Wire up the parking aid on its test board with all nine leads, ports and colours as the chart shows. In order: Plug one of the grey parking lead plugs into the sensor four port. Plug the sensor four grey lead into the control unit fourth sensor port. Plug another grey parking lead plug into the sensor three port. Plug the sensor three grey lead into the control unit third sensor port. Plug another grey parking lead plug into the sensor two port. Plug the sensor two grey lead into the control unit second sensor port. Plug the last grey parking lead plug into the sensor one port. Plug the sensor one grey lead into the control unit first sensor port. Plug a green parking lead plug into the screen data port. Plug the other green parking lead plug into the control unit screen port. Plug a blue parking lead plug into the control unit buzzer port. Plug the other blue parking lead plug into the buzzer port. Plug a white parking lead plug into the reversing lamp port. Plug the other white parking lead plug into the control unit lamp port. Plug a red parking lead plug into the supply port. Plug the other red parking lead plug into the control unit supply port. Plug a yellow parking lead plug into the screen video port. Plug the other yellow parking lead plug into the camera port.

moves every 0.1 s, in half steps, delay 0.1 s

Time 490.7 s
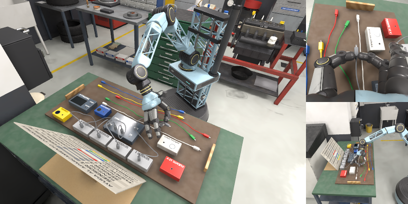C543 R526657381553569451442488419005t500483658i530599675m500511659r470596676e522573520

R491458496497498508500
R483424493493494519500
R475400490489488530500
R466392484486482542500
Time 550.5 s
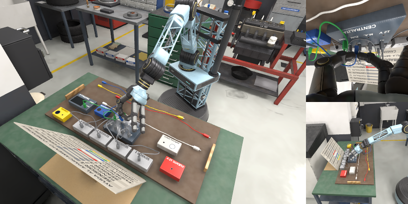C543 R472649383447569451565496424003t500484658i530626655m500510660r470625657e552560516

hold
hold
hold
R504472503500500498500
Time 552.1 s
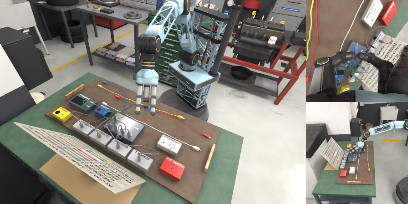C543 R504635390505589455490455411004t500484658i530626655m500511660r470625657e543558528

R565546513511532439500
R565578512512528445500
R558600514512524453500
R545604510510516469500
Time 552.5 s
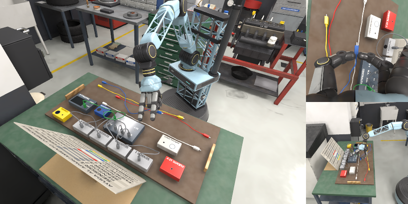C543 R516646392527586457460470414004t500484658i530626655m500511660r470625657e539560527

R529590507505508483500
R513560506
R504536503
R500520502
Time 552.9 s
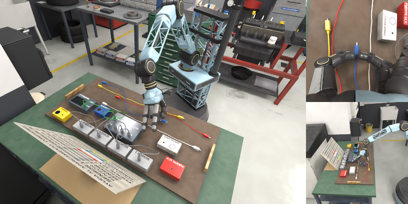C543 R522663393534584458452478415004t500484658i530626655m500511660r470625657e534564524

R498514500
hold
hold
hold
Rt500503498m500494497r500501499
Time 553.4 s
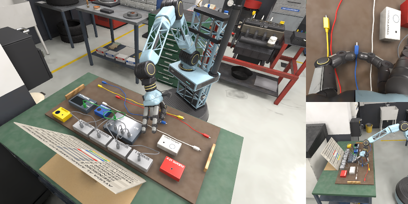C543 R522665393534584458452478415004t500484658i530626655m500511661r470625657e533564524

Rt500501500m500499500r500501500
Rt500499500m500501500
hold
Rt500498500m500502500r500501499
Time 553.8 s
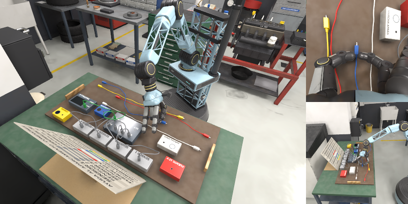C543 R522665393534584458452478415005t500483658i530626655m500512661r470624658e533564524

Rt500498500m500502500
Rt500495500m500505500
Rt500492500i500499501m500509500
Rt500494500
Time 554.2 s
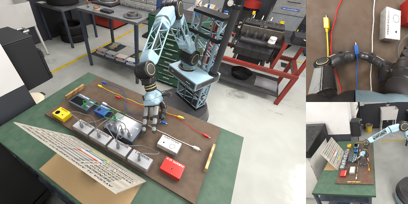C543 R522665393534584458452478415012t500480658i530626655m500515661r470623658e533564524

Rt500497500m500505500
Ri500499501m500502499
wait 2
Rr500502498
hold
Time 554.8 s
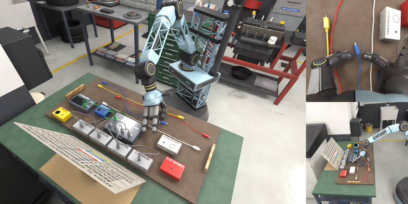C543 R522665393534584458452478415023t500476658i530625657m500522660r470623659e533564524

hold
R500490502
R498470502
R498460502r500503497
R498466502
R498482502
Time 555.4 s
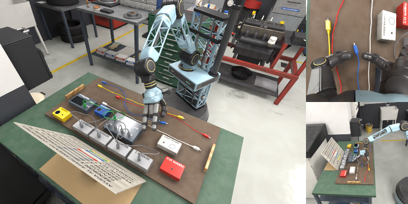C543 R521659393534584458452477415023t500476658i530625657m500522660r470623659e535563525

R498492502
hold
R500498500
hold
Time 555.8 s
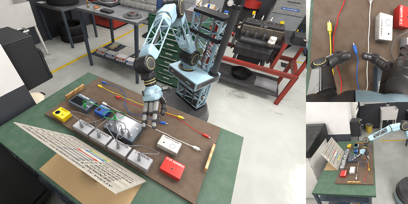C543 R521657393534584458452478415023t500476658i530625657m500522660r470622659e535562526

hold
hold
R500500498501492494500
R501500496502484490500
R499504494503480484500
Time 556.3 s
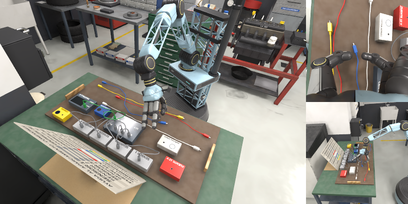C543 R521657393536584459454478414023t500476658i530625657m500522660r470622659e534563525

R503502494503476482500
R501504494502474480500
R501504492500474478500
R503506492500474478500
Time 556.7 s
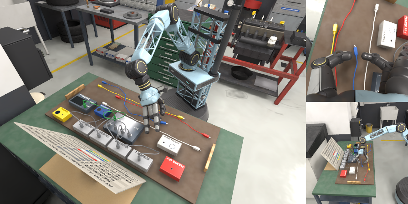C543 R522658392551580468466484407023t500476658i530625657m500522660r470622659e525572520

R503512494500476478500
R503522496499480482500
R500532498499488486500
R502536498499494492500
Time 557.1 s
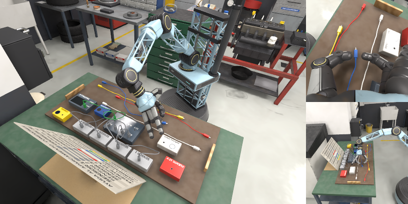C543 R523660391566571478480488403023t500476658i530625657m500522660r470622659e516584513

R500532498
R500520500
R500508500
Rr500502498
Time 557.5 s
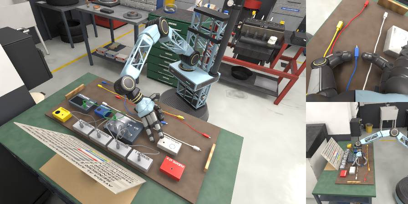C543 R523666391570569479483488402023t500476658i530625657m500522660r470623659e513588511

R500502500
Rr500503497
hold
Rt500502500m500498500
Rt500505500m500495500r500502498
hold
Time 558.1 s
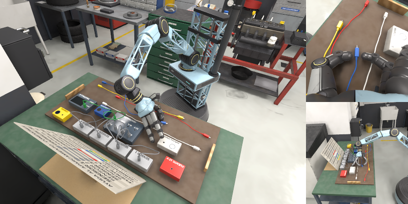C543 R523666391569569479483488402020t500477658i530625657m500520660r470623659e513588511

R498502502t500504500m500495500
Rt500503500m500495500
Rt500503500m500495500
R500502500t500504500m500495500
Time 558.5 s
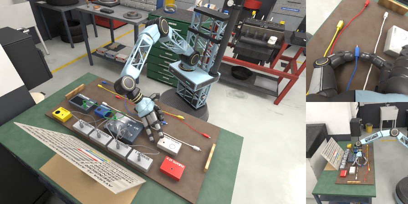C543 R523666391569569479483487402010t500481658i530625657m500514660r470623659e513588511

Rt500504500m500499500
Rt500502498m500496497r500501499
Rt500507495i500496503m500486492r500498501
Rt500512492i500493506m500478486r500495505
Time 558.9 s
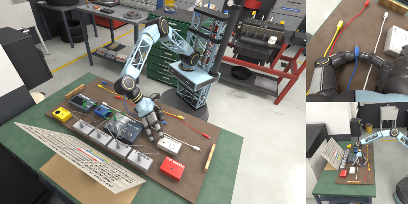C543 R523666391569569479483487402006t500483658i530624658m500513659r470623659e513588511

Rt500514491i500493506m500477485r500491507
Rt500515491i500492506m500477485r500490508
Ri500492506r500492506
Ri500492506
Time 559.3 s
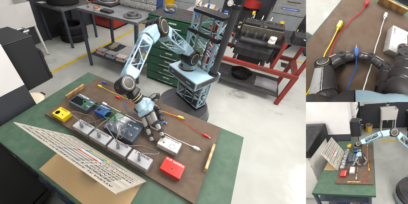C543 R523666391569569478483487402005t500483658i530614666m500512659r470620661e513588512

Ri500492505m500476485r500492506
Ri500493505
hold
Ri500496502
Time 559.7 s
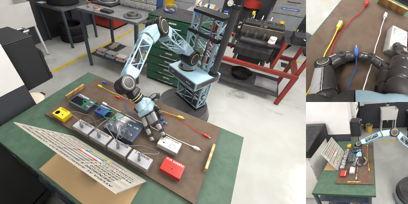C543 R523666391569569478482487402005t500483658i530607671m500512660r470620661e513588512

Ri500501499
hold
R502496502i500498501r500492506
R502488502
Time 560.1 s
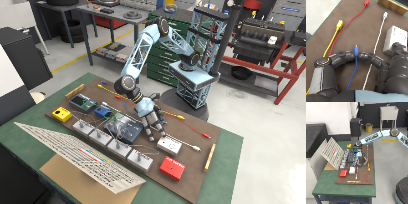C543 R523666391569569478482487402005t500483658i530606671m500511660r470620661e513588512

R502480500
R502474498i500497501r500492505
R504470499t500512493i500497501m500481488r500492505
R504470501t500509495i500495502m500486492r500492505
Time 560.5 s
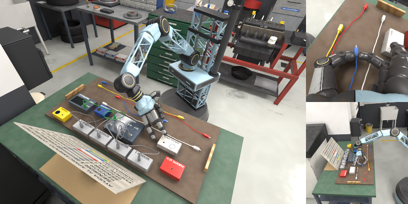C543 R523661391569569479482488402005t500483658i530600674m500511660r470608669e514586512

R502476500t500507496i500494503m500489494r500492505
R502482500r500492505
R502490500r500494503
hold
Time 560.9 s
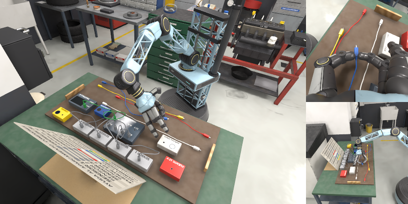C543 R524657391569569479482488402005t500483658i530595677m500512660r470599675e515585512

hold
R486476498494498509500r500498501
R470456495488494520500
R458444495482490535500i500500499m500488493r500498501
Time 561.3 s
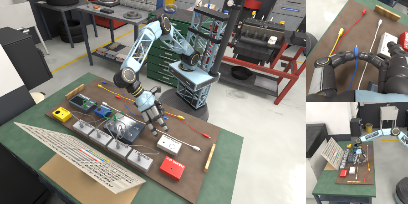C543 R522654391567571478484485402005t500483658i530594677m500512660r470597676e515584512

R450454493478488545500
R445458492474486552500
R440470493474484556500t500509495m500485492
R440480493477482561500t500511494m500483490r500499500
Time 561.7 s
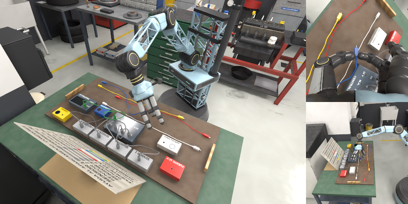C543 R509645389541586469504465406005t500483658i530594676m500512660r470596676e524574517

R442486494479480563500t500512493m500481488
R445492492481480564500t500514491m500479486
R443498492483480564500t500515490m500477484
R443500492487482565500
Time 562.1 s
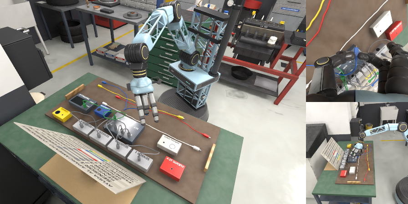C543 R496643387507592460534460415005t500483658i530594676m500512660r470595676e533566522

R443502492488482565500t500516490m500475484
R443508492490482565500
R438512493492482566500
R441516492495484560500
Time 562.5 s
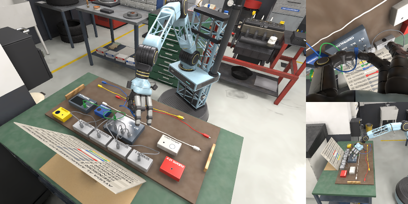C543 R483644385472584453559476423005t500483658i530594676m500511660r470595676e542560523

R446520493497488552500
R454524494499492540500
R464524496499494528500
R476518498500498514500
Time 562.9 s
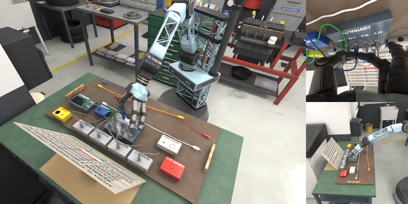C543 R473648383454573450569494428005t500483658i530594676m500511660r470595676e548560519

R488510500
Rt500515491m500477485r500499500
R500502500500500502500t500512493i500498501m500482489r500497501
Rt500509496i500496502m500487493r500496502
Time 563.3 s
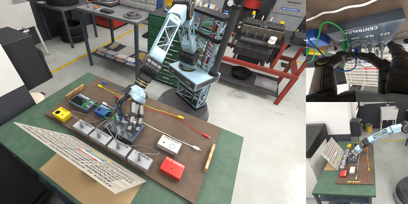C543 R472649383452571449569495428005t500483658i530594676m500511660r470594676e549561518

Rt500509495i500498501m500486492r500498501
Rt500508496m500487493
Rt500510494i500502499m500485491r500501499
Rt500508495m500487493
R496508499501500494500
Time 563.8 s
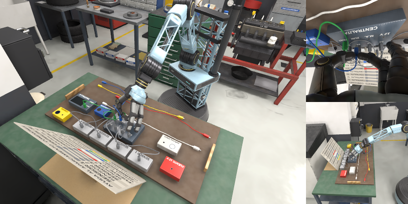C543 R472649383452571449569496428005t500483658i530593677m500511660r470593676e549560518

R492516499500500490500i500501500r500501500
R490518498500500490500t500509495i500501500m500486492
R498514500499500496500t500511494m500484490
R506508503t500512493m500481489
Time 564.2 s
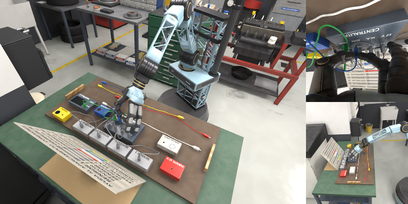C543 R470652383456574449569491428005t500483658i530594676m500511660r470595676e545562518

R507504507t500514492m500479487
R510500510t500515491m500477485
R514502513t500517490m500475483
R514502513
